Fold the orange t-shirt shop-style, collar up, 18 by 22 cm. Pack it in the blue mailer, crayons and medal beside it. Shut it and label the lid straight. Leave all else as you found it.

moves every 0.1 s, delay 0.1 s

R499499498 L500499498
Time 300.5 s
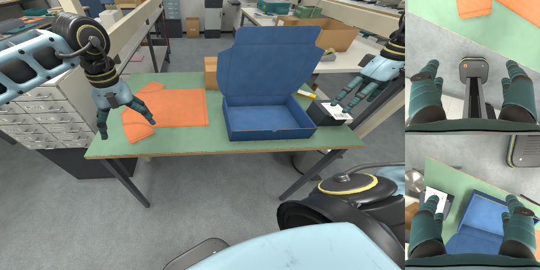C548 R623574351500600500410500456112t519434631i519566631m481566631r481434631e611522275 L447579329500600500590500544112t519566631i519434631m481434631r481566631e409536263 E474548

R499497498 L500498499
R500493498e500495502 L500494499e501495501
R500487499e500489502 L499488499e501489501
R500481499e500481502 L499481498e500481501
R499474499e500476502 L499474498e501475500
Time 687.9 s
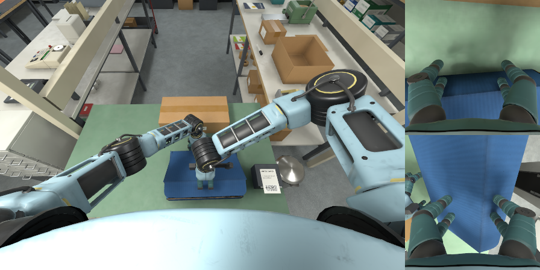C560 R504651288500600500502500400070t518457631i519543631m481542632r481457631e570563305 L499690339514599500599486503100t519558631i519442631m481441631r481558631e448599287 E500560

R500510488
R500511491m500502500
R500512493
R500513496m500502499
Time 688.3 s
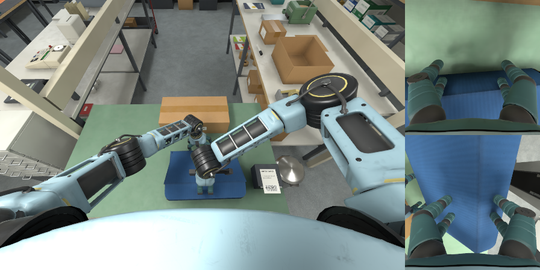C560 R504654285500600500502500400070t518457631i519543631m481542632r481457631e568564305 L499690339514599500599486503100t519558631i519442631m481441631r481558631e448599287 E500560

R500513497
R500513498503500500500
R500512499506500500500i500499500
R500511499509500500500
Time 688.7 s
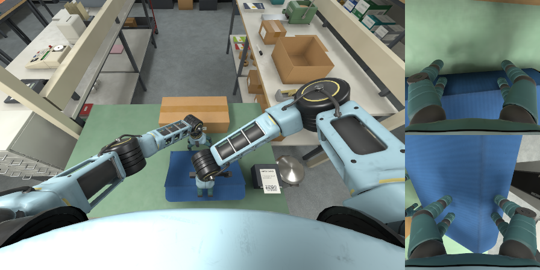C560 R504658284500600501502501400071t518457631i519545631m481544631r481457631e567567305 L499690339514599500599486503100t519558631i519442631m481441631r481558631e448599287 E500560

R500510500510500501500i500497501
R500510500509500501500i500496501
R500510501508500501500i500495501m500496501
R500510502508500500500i500494500
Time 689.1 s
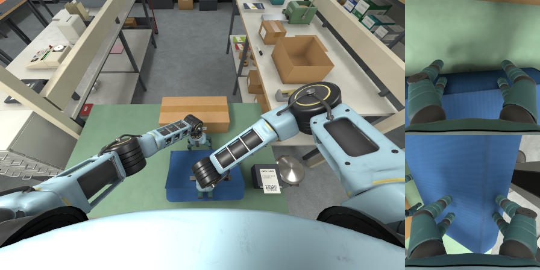C560 R504662284499599511502511401073t518457631i519547631m481546630r481457631e565570304 L499690339514599500599486503100t519558631i519442631m481441631r481558631e448599287 E500560

R500510503508500500500i500493500m500495501
R500509504507500500500i500492500m500494501 Lm500501500
R500509504506500500500i500491500m500493501
R500509504505500500500i500490500m500492501
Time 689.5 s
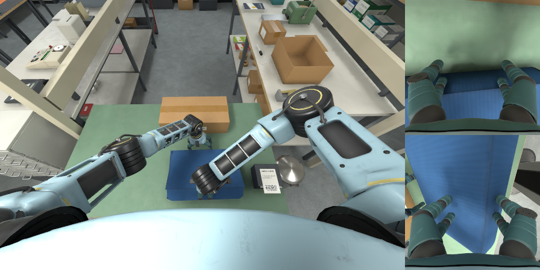C560 R504665284499598518502518402073t518457631i519547631m481547631r481457631e563572304 L499690339514599500599486503100t519558631i519442631m481442631r481558631e449599287 E500560

R500508504505500500500m500491501 Lr500501499
R500506503i500489500m500491501
Rm500490501
Ri500488501
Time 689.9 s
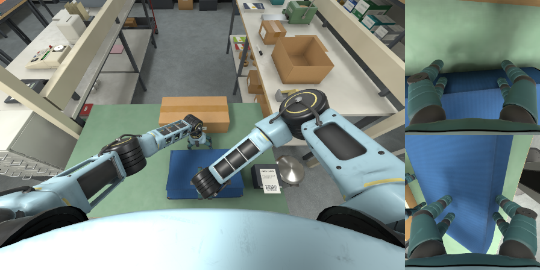C560 R504667285499598521502521402072t518457631i519546631m481546631r481457631e562574303 L499690339514599500599486503100t519558631i519442631m481442631r481558631e449599287 E500560

Rm500489500
Ri500488500
Rm500489500
hold
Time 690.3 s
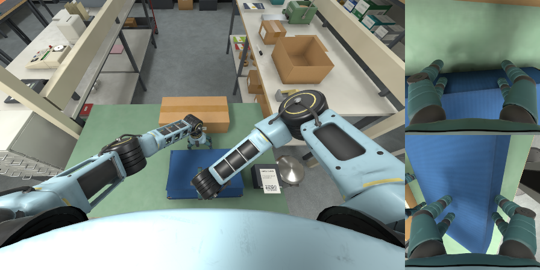C560 R504667285499598521502521402071t518457631i519544631m481544631r481457631e562574303 L499690340514599500599486503100t519558631i519442631m481442631r481558631e449599287 E500560

Ri500489500 Lm500501499
Rm500490500
Lr500501500
hold
hold
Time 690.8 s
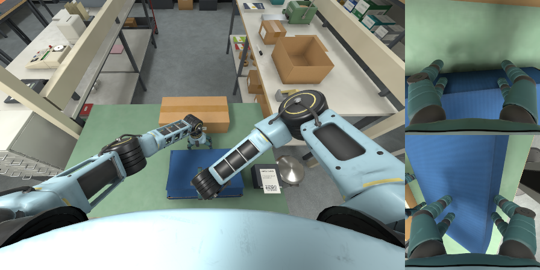C560 R504667285499598521502521402069t518457631i519543631m481543631r481457631e562574303 L499690340514599500599486503100t519558631i519442631m481443630r481558631e449599287 E500560

Lm500500501
hold
Lm500499501
R500502504
R500504505501500499500e497498501
R500505505
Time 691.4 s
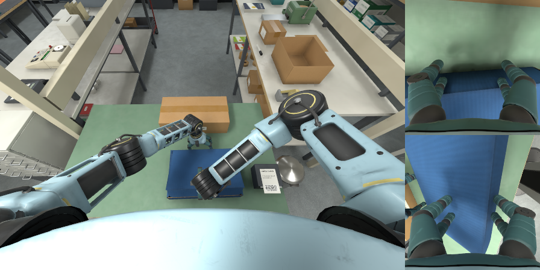C560 R504667285499598521502521402069t518457631i519543631m481543631r481457631e562574303 L499690340514599500599486503100t519558631i519442631m481442631r481558631e449599287 E500560

R500506505
R500506505
R500507505
R500508505m500490501
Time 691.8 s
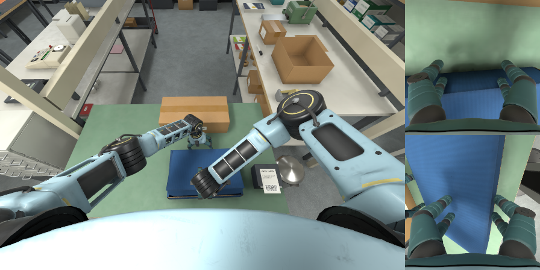C560 R504669285500598521503521402069t518457631i519543631m481543631r481457631e561574303 L499690340514599500599486503100t519558631i519442631m481442631r481558631e449599287 E500560

R500508505
Lm500500499
hold
hold
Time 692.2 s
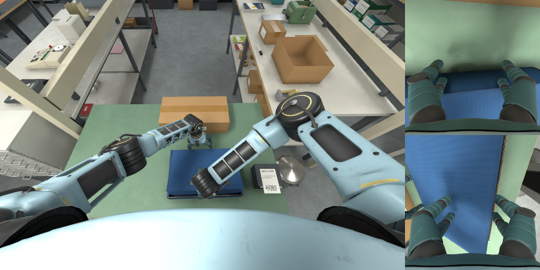C560 R504671286500598521503521402070t518457631i519544631m481544631r481457631e561575303 L499690340514599500599486503100t519558631i519442631m481442631r481558631e449599287 E500560

Rm500489500
hold
Ri500489500
R500502503
R500505503
R500508502m500489500
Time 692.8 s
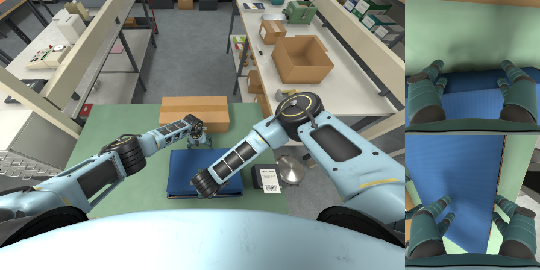C560 R504671285500598521503521402070t518457631i519543631m481544631r481457631e561575303 L499690340514599500599486503100t519558631i519442631m481442631r481558631e449599287 E500560

R500511501m500488500
R500513500503501500500i500488500 Lm500500501
R500514500504501500500
R500514500504500500500
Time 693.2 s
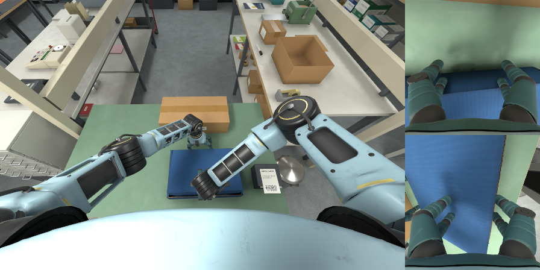C560 R504674285500598521503521402070t518457631i519543631m481543631r481457631e560577302 L499690340514599500599486503100t519558631i519442631m481442631r481558631e448599287 E500560

R500513500505500500500 Lr500502500
R500511500505500500500t500497500i500492500m500491500r500497500
R500508500m500492500
R500506500t500495500i500496501m500495500r500495500
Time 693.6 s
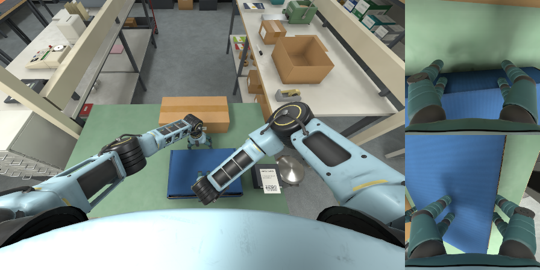C560 R504678284499597525503525403070t518456631i519543631m481543631r481456631e559581300 L499690340514599500599486503100t519558631i519442631m481442632r481558631e449599287 E500560

R500503499500501500500i500497501m500496500
R500502498498500500500t500495500i500500501m500499501r500495500 Lm500500499r500501499
R500501498496500500500i500500501m500499501r500496500
R500501497495500500500i500501500m500500501e501496502
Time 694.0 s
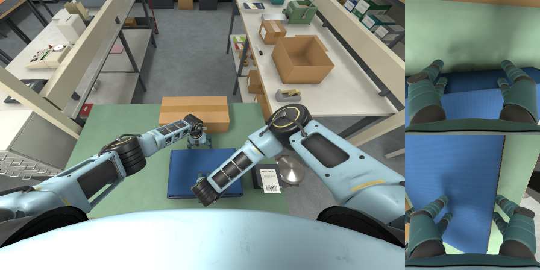C560 R504679283500597524503524403079t518450631i519545632m481545632r481451631e559582299 L499690339514599500599486503100t519558631i519442631m481442631r481558631e448599287 E500560

Ri500501500m500501501
Ri500502500m500502500
Ri500503500m500502500
R500500499i500504499m500503499
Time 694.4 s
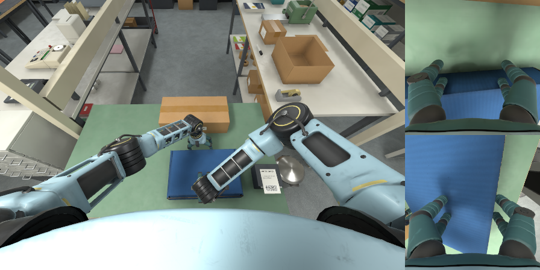C560 R504680283500598520503520402081t518449631i519547632m481547632r481450631e559581300 L499690339514599500599486503100t519558631i519442631m481442631r481558631e448599287 E500560

Rm500503499
Rm500503499
Lm500499500
hold
hold
R499500499
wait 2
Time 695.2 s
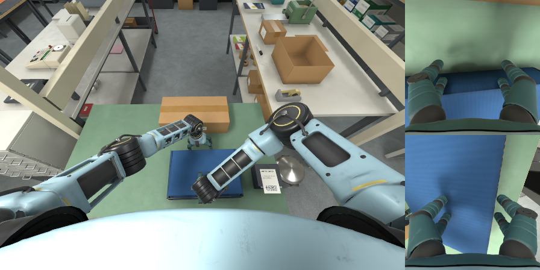C560 R504680283500598520503520402084t518449631i519550631m481550631r481450631e558581300 L499690339514599499599486503100t519558631i519442631m481442631r481558631e448599287 E500560

Lm500499501
hold
Lr500500501
hold
R501497498498500500500
R501491497493500500500 Lm500501500
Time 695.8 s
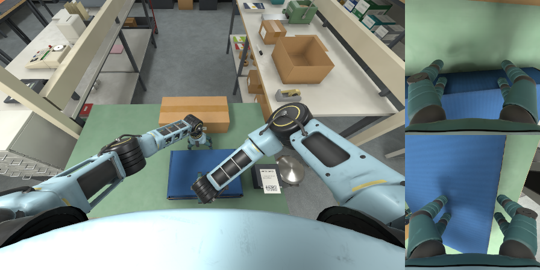C560 R504680283500598520503520402084t518449631i519550631m481550631r481450631e558581300 L499690339514599499599486503100t519558631i519442631m481441632r481558632e448599287 E500560

R501485498490500500500
R501481502489500500500 Lm500501499r500500499
R500482508491500500500
R500485514493500500500
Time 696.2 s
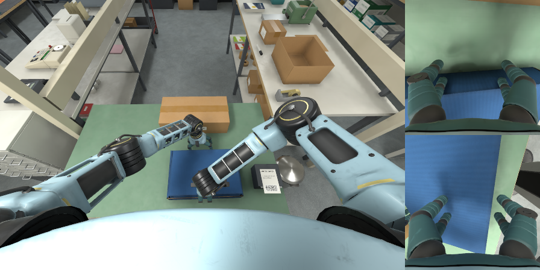C560 R504675283500599511503511401084t518449631i519550631m481550631r481450631e561578301 L499690339514599499599486503100t519558631i519442631m481442631r481558631e448599287 E500560

R499490518
R500496519
R500500516
R500501510
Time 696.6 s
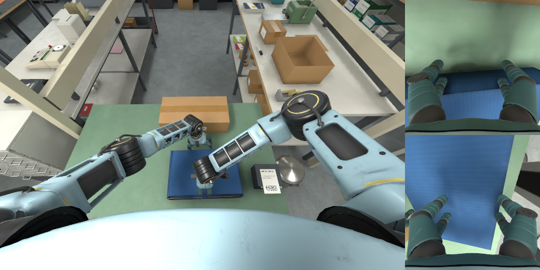C560 R504673288500600506502506400084t518449631i519550631m481550631r481450631e564574303 L499690339514599499599486503100t519558631i519442631m481442631r481558631e448599287 E500560

hold
hold
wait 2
R500501499 Lr500499500
R499503499499500500500
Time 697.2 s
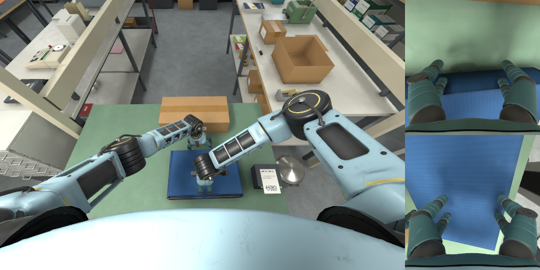C560 R504673290500600506503506400084t518449631i519550631m481550631r481450631e564574303 L499690339514599499599486503100t519558631i519442631m481442631r481558631e448599287 E500560

R499505499
R499506499e496501500 Lr500500501
R500508499
R500508499
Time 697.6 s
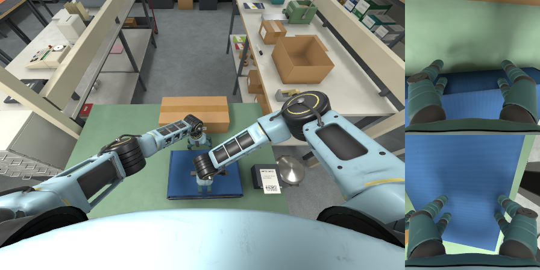C560 R504674290500600505503505400085t518449631i519550631m481550631r481450631e563574302 L499690339514599500599486503100t519558631i519442631m481442631r481558631e448599287 E500560

R500508499
R500508499
R500508500
R500508500e501508497
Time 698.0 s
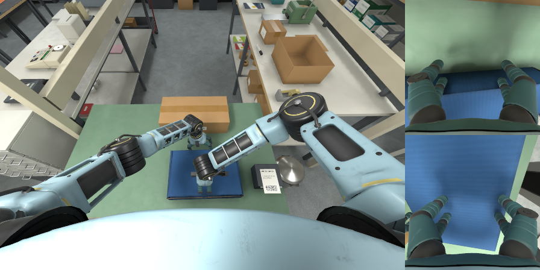C560 R504677290500600504503504400085t518449631i519551631m481551631r481450631e563575302 L499690339514599499599486503100t519558631i519442631m481442631r481558632e448599287 E500560

R500508500e503512495 Lm500500501
R500508500e505514494
R501508499 Lr500500499
R500508499
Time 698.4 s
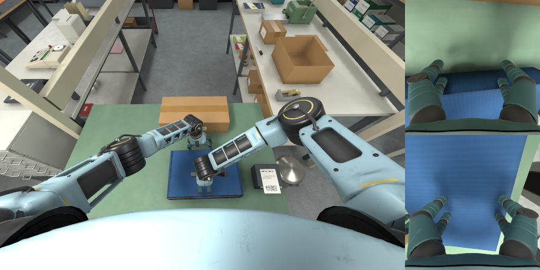C560 R504680290500600504502504400086t518449631i519551631m481551631r481450631e564579301 L499690339514599499599486503100t519558631i519442631m481442631r481558632e448599287 E500560

R501508499i500498501m500499501
R500508499
R500507499
R500508499m500499500 Lm500500499
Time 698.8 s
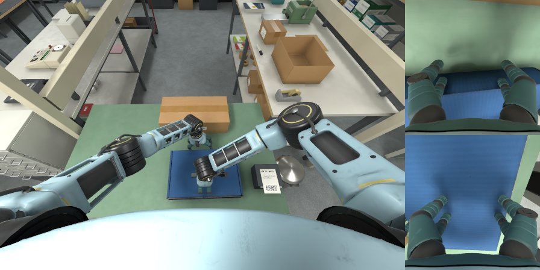C560 R504682290500600504502504400085t518449631i519551631m481551631r481450631e564581300 L499690339514599499599486503100t519558631i519442631m481442632r481558631e448599287 E500560

R500507500
hold
hold
Ri500498500
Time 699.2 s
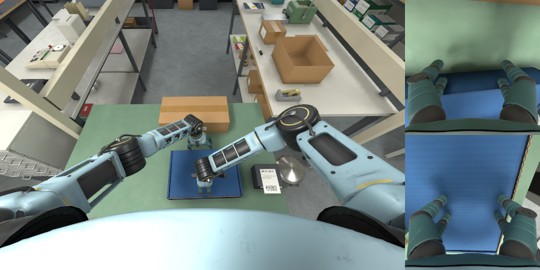C560 R504684291500600504503504400085t518449631i519551631m481550631r481450631e563582299 L499690339514599500599486503100t519558631i519442631m481442631r481558631e448599287 E500560

hold
Lr500500501
R500500499
R500497499t500502500i500496500m500497500r500504500 L499496501t500498500i500503501m500504501r500496501
R500491499t500509501i500485501m500485501r500515501 L498489506501500500500t500492501i500512502m500513502r500486502
R500484499t500517500i500475499m500474499r500526499 L497481509t500485502i500523502m500524502r500476502
R500480499t500526497i500463494m500462494r500538494 L496475508t500477501i500536499m500536499r500464498
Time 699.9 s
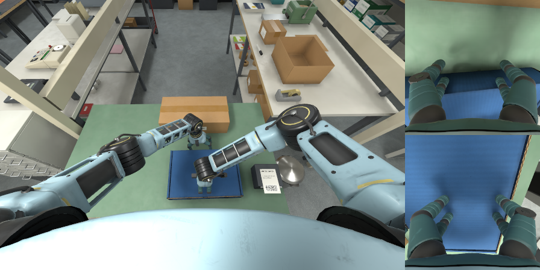C560 R504682291500600505502505400066t518458632i519539632m481539632r481461632e564581300 L498688341514599500599486503083t519551632i519451633m481452633r481547633e447598288 E500560

R501478499t500498499i500502499m500503499r500497499 L494471504t500500499i500497498m500498499r500504498
R503477498502501501500t500492500i500514500r500485500 L489467500i500489498r500513498
R507476497503501503500t500490501i500517502m500518502r500482502 L484466496t500508498i500485498m500484498r500516498
R512475495503502504500i500508500m500508500 L480468492
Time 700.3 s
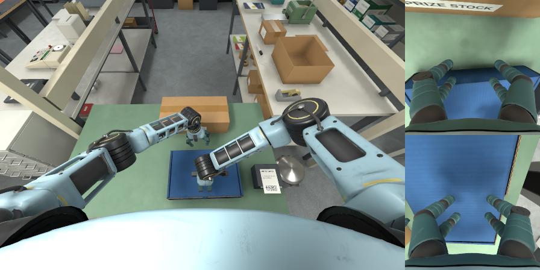C560 R504676290499600506502506400060t518460631i519536631m481535631r481464631e566578301 L496680342514599501599486503076t519548632i519455632m481456632r481544632e441597289 E500560

R518476495503502505500t500504500i500499500m500499500r500501500 L477473489t500499500i500501500m500501500r500498500
R522478494504502505500m500498500e530483500 L476478487500501498500t500490501i500516500m500516500r500483500
R524481494504501506500t500504500i500495500m500496500r500505500 L475483484500501496500t500494500i500505500m500505500r500495500
R524483494503501506500m500496500 L473486481499500495500
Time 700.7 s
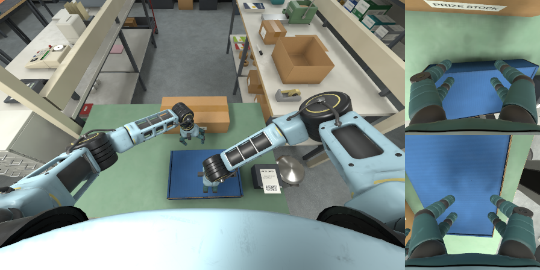C560 R511668289493599511499511401058t518463631i519537631m481537631r481463631e576572301 L488671338516599501599484502064t519542632i519461632m481462632r481538631e425596287 E500560

R524486494502501506500t500509499i500486498m500486498r500514498 L472488478499500495500t500494499i500507499m500507499r500492499
R524488496502500506500t500502500i500497500m500497500r500503500 L471490475499500496500t500498500i500501500m500501500r500499500
R525490496501500506500t500509499i500487498m500487498r500513498e541496483 L472492473500500496500t500494500i500509499m500510499r500490499
R525491496501500506500t500503500i500500501m500500501r500500501e543500478 L472494472500500496500t500498500i500501500m500501500r500501500
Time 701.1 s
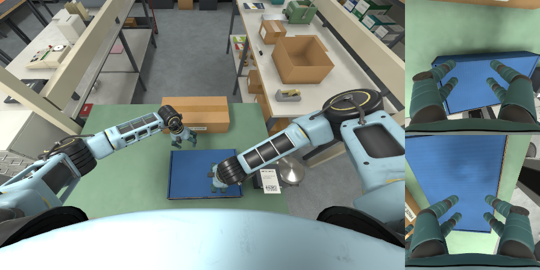C560 R517664288487598513498512401045t518468631i519529631m481530631r481471631e585570300 L481668332520598501598480502059t519538631i519463631m481464631r481536631e415595283 E500560

R525493497501500505500t500506499i500492499m500492499r500508499e544503474 L473495472500500496500t500493500i500511499m500510499r500490499
R524494497502500505500t500503501i500500501m500500501r500500501e541504471 L474497473499500496500t500497500i500501500m500501500r500500501
R520496498t500507499i500490498m500490498r500511498e534504474 L478498476t500493500i500511499m500511499r500489499
R513498499t500501501i500502501m500502501r500498501 Lt499500500i500497500m500497500r500503500
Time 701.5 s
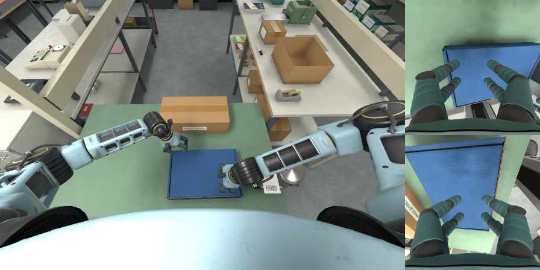C560 R525661288481597514498514401034t518474631i519524631m481525631r481476631e599570292 L472666324525597501597475502047t519533631i519469631m481470631r481531631e403593276 E500560

Rt500499500 L493500492t500501500r500503500
Rr500495501
R501500499500501500500 L499500499
Ri500501500m500501500
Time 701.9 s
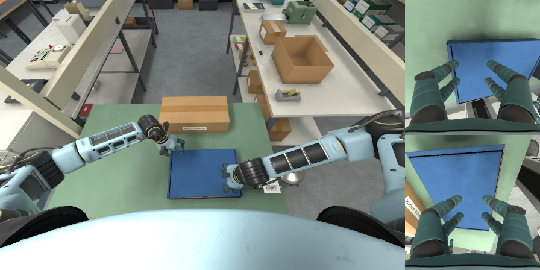C560 R527661288480597515498514401035t518474631i519525631m481526631r481475631e604570288 L470666321526597500597474502049t519533631i519468631m481468631r481532631e400592273 E500560

hold
hold
R499500498500499501500
R496502494498498502500
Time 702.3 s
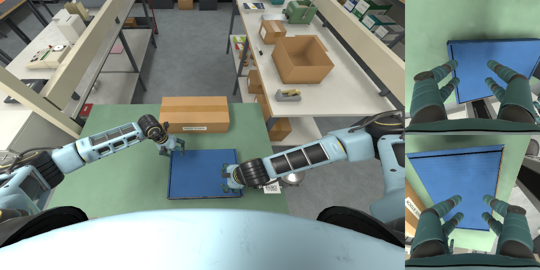C560 R527661288480597515497514401036t518474631i519526631m481526631r481474631e604571288 L470666321526597500597474502050t519533631i519467631m481467631r481533631e400592273 E500560

R489505486494495506500e502508495
R480508474490492511500e504514491
R470509463487488518500e506521485
R461507454485486526500e507527479
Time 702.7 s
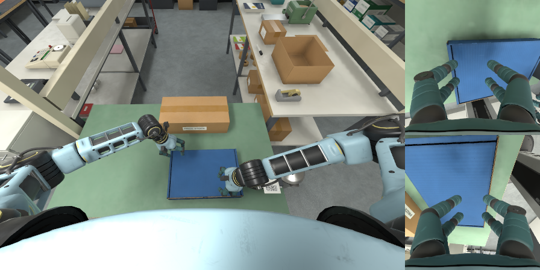C560 R522663281470595504503505400036t518474631i519526631m481526631r481474631e605574285 L470666321526597500597474502050t519533631i519467631m481467631r481533631e400592273 E500560

R453502451486486534500e509531472
R449496453489489542500e511534464
R450489463495495547500e512534457
R458484478504504549500e513532450
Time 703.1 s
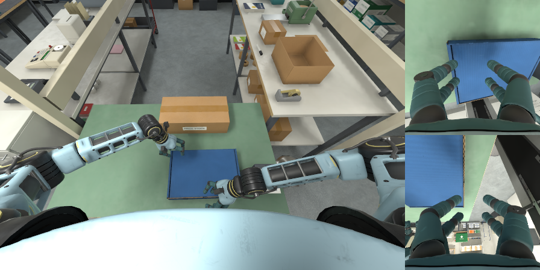C560 R505663266436575485518495402036t518474631i519526631m481526631r481474631e608585276 L470666321526597500597474502050t519533631i519467631m481467631r481533631e400592273 E500560

R474484497514515547500e514528445
R496490515523526539500e514523440
R523501528531536527500e514516438
R553513534537544511500e513509438
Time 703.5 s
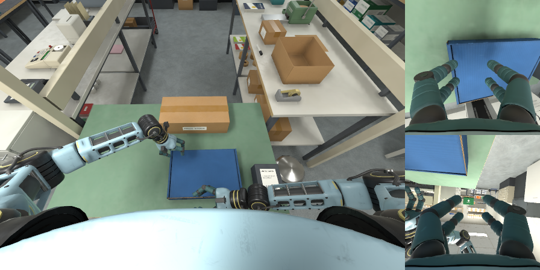C560 R499658268409539512495517402036t518474631i519526631m481526631r481474631e612593258 L470666321526597500597474502050t519533631i519467631m481467631r481533631e400592273 E500560

R582524531540548494500
R607531521540549477500
R624533507536546463500
R632528491531541453500
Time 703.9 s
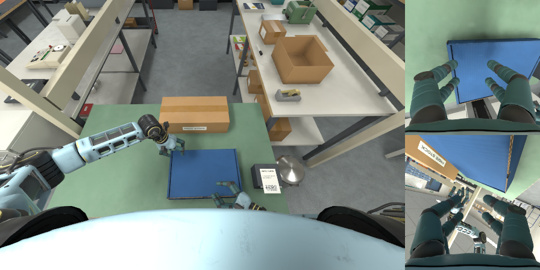C560 R523665278428531562459553426036t518474631i519526631m481526631r481474631e615593244 L469666321526597500597474502050t519533631i519467631m481467631r481533631e400592273 E500560

R629520479525536449500e508485460
R619511471519530449500e506485466
R602503468513524453500e505486472
R581497470508518460500e504488480
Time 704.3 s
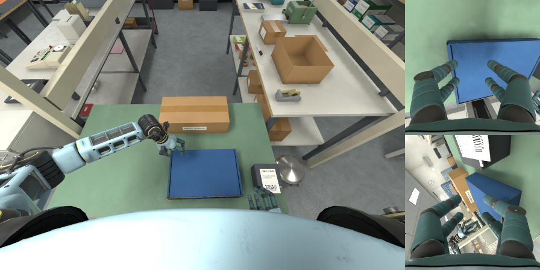C560 R563671273475536590475587458036t518474631i519526631m481526631r481474631e618589232 L469666322526597500597474502050t519533631i519467631m481467631r481533631e399592273 E500560

R557495477505512470500e503492486
R534495485503508481500
hold
hold
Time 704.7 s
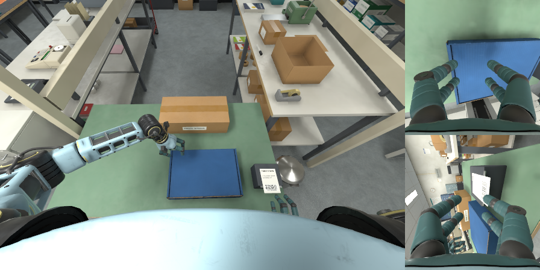C560 R582670266499535594499594465036t518474631i519526631m481526631r481474631e620585226 L469666322525597500597475502050t519533631i519467631m481467631r481533631e399592274 E500560

hold
R500500499
R500500499
hold
R500502499t500501500i500499500m500499500r500501500
R499507499501500500500
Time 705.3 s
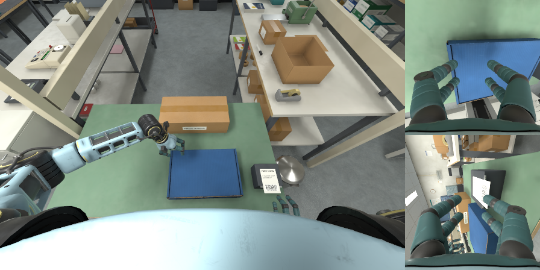C560 R583670266500534594500594466036t518474631i519526631m481526631r481474631e619585226 L469666322525597500597475502050t519533631i519467631m481467631r481533631e399592273 E500560

R499512499502500500500t500502499i500496499m500496499r500504499
R499516500503500500500t500508498i500487497m500487497r500513497
R499517500503500500500t500503500i500495499m500494499r500506499
R500518500503500500500t500511497i500484495m500484495r500516495
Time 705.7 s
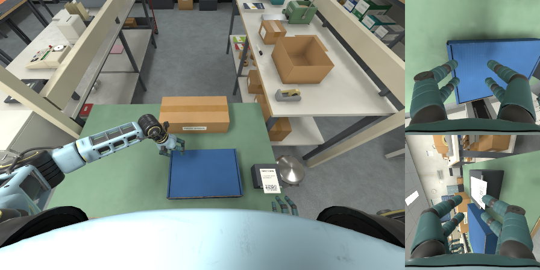C560 R583674266500532595500595468025t518478630i519520630m481520630r481481630e616590225 L469666322525597500597475502050t519533631i519467631m481467631r481533631e399592273 E500560

R500519501503500500500t500499501i500500501m500500501r500500501
R500519502t500499501i500504502m500505502r500495502
R499518504502500500500m500508503
R499517507
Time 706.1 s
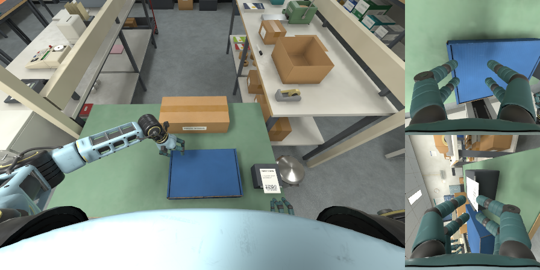C560 R583680267500529596500596471021t518480630i519517630m481517630r481483630e612595224 L469666322525597500597475502050t519533631i519467631m481467631r481533631e399592273 E500560

R500515509501500500500
R500513510
R500510508
hold
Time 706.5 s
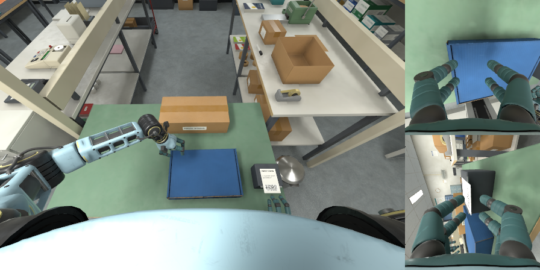C560 R583685270500528596500596472025t518479631i519520631m481520631r481479631e609599225 L469666322525597500597475502050t519533631i519467631m481467631r481533631e400592273 E500560

hold
hold
hold
R499499503
R498497507501500499500i500499500m500499500r500501500
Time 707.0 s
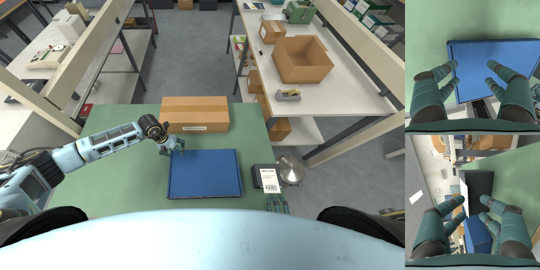C560 R583686271500528596500596472025t518479631i519521631m481520631r481479631e609599225 L469666322525597500597475502050t519533631i519467631m481467631r481533631e400592273 E500560

R498497511t500504499i500493498m500493498r500507498
R499497513t500504500i500497500m500497500r500504500
R500498513t500506498i500490497m500490497r500511497
R500499512500500500500t500502501i500499501m500499501r500501501
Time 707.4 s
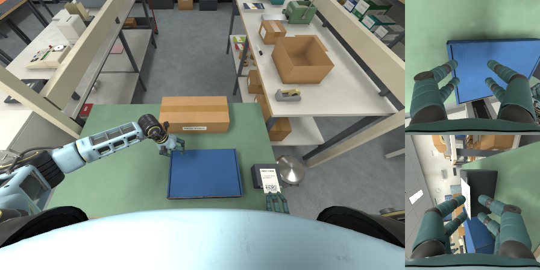C560 R582685275500527596501596473018t518482630i519517630m481517630r481483631e609599226 L469666322525597500597475502050t519533631i519467631m481467631r481533631e400592273 E500560

R500499510t500504499i500492498m500492498r500507498
R500500508t500499501i500503501m500503501r500497501
Rm500503501
hold
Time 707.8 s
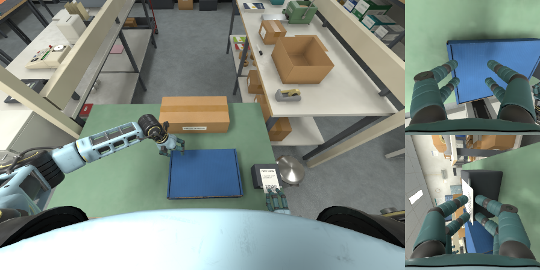C560 R583685278500527596500596473012t518485630i519513630m481513630r481487630e610599227 L469666322525597500597475502050t519533631i519467631m481467631r481533631e400592273 E500560

Ri500502501
R499499499
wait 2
R500499499t500504500i500495500m500495500r500504500
hold
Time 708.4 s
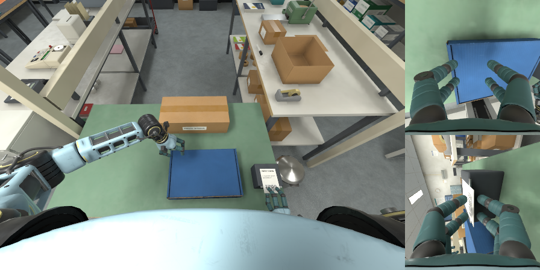C560 R582685279500527596500596473016t518484631i519516631m481516631r481484631e610599227 L469666322525597500597475502050t519533631i519467631m481467631r481533631e400592273 E500560

Rt500504500i500495500m500495500
Rt500504500i500495500m500495500r500504500
Rt500504500i500495500m500495500r500504500
Rt500504500i500495500m500495500r500504500
